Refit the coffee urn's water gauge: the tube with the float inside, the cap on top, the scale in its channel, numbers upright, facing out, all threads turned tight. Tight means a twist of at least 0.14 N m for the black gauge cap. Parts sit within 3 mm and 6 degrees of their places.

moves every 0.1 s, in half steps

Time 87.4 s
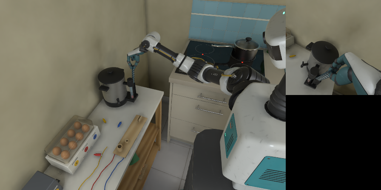C544 R475669487487598488409493541000t515539624i523554625m506554625r490542556l478541551e563643433

R502504496
R501506497
R497502499
R496500500
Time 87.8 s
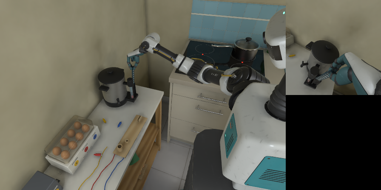C544 R475670488487598488409493541000t515539624i523554625m506554625r490542556l478541551e562644432

R498498504i499493498m500494496r500501499
R500496504
R502496503503500501500
R502496499504500500500
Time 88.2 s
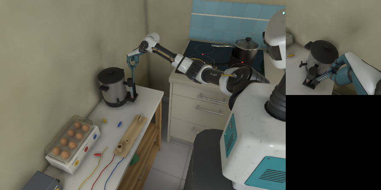C544 R475671489487599489409493541000t515539624i524553626m507554625r490543556l478541551e561643432

R502496492508500498500
R499496487511500496500
R497496483511500496500
R497496483511500496500
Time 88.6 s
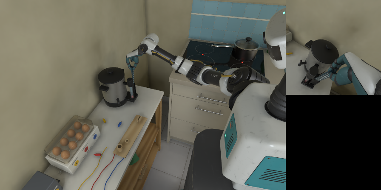C544 R474671487490599496409492540000t515539624i524553626m507554625r490543556l478541551e561645431

R498498485511500496500
R498498485511500496500
R497498483510500497500
R497500483510500497500
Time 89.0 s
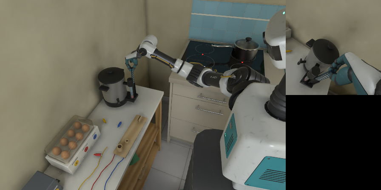C544 R473671485492600503408492540000t515539624i524553626m507554625r490543556l478541551e561648430

R498502485507500496500
R499502487507500496500
R501504490
R501506495
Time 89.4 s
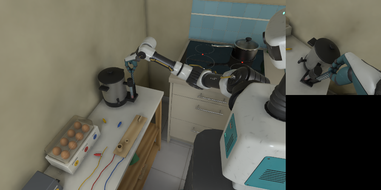C544 R473672483495600506408493539000t515539624i524553626m507554625r490543556l478541551e561650428

R502504496
hold
hold
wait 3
R502494499
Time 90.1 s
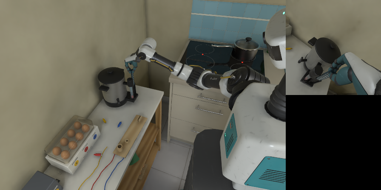C544 R473673483495600506408493539000t515539624i524553626m507554625r490543556l478541551e561651428

hold
hold
hold
R501510497
R501526497
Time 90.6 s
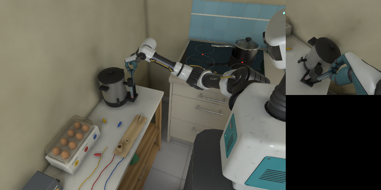C544 R473675483495600506408493539000t515539624i524553626m507554625r490543556l478541551e561651428

R502544496
R503550498
R501556497501500502500
R501558497
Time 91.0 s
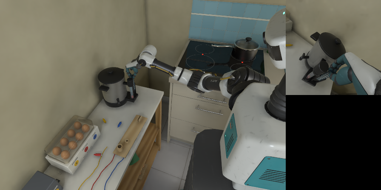C544 R473686484494600506408492539000t515539624i524553626m507554625r490543556l478541551e562654426

R501552497
R502546496t503512496m499494497
R502532496
R501518497
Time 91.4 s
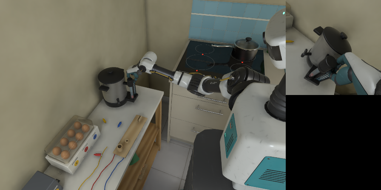C544 R473695483494600506408492539000t515539624i524554626m507554625r490543556l478541551e562657423

R501504497
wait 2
Rt501506498i499496499m500497499
Rt500501500i500499500m500499500
Rt500498500i500502500m500502500
Rt500496500i500504500m500504500
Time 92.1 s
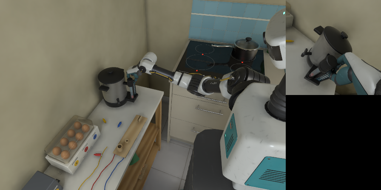C544 R473695484494600507408492539002t515538624i524554626m507555625r490543556l478541551e562658423

Rt500493500i501509500m500507500r500499502l500499501
Ri500507499r500498506l500499504
Rt500497500r500499504l500499503
Ri499501500r500499503l501499505
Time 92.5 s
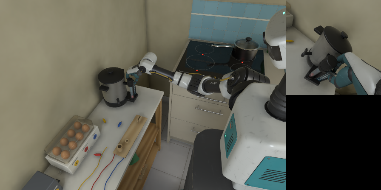C544 R473695484494600507408492539016t515532624i524562625m507562625r490541560l478540554e562658423

Rr500499505l501499504
Rl501499504
Rr500500504l500500502
Rl500500501
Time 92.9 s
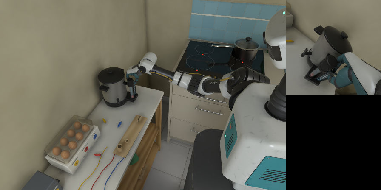C544 R473695483494600507408492539016t515532624i524562626m507562625r490540565l479539559e562658423

Rl500500501
R501492497
R502474499
R504452500
R508426498
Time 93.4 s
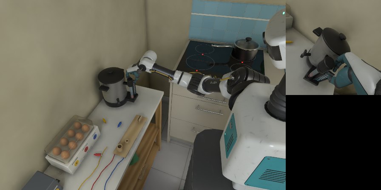C544 R473691484494600507408492539016t515532624i524562626m507562625r490540566l479539560e562656424

R513408495t500497500i500502500m500503500
R520404486
R525414476t500495500i500505500m500505500
R524436467500500500500
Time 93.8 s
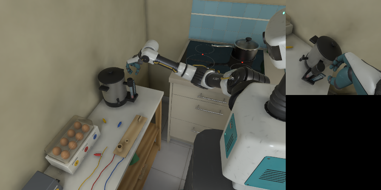C544 R477674482494600507408492539022t515529624i524565626m507565625r490540566l479539560e568650430

R522452463t500495500i500506500m500505500
R521462464t500496500m500504500
R519466465t500495500i500504500m500505500
R516474472
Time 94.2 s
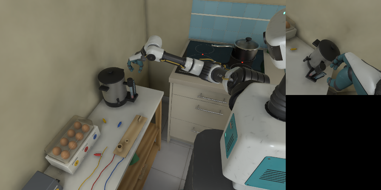C544 R481666475494600507408491539033t515523624i524571626m507571625r490540566l479539560e577644434

R512480477
R508488486
R503492493
hold
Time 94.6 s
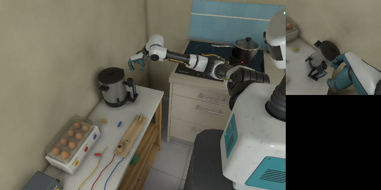C544 R482664472494600507408492539037t515521624i524572626m507573625r490540566l479539560e582640436

hold
hold
hold
R498498497
hold
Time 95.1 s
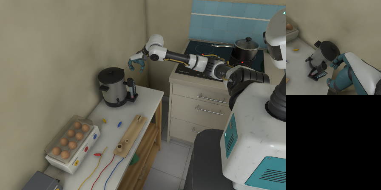C544 R482664472494600507408492539037t515521624i524572626m507573625r490540566l479539560e581641436

hold
hold
hold
hold
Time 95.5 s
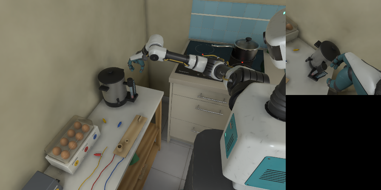C544 R482664472494600507408492539037t515521624i524572626m507573625r490540566l479539560e581641436

hold
hold
hold
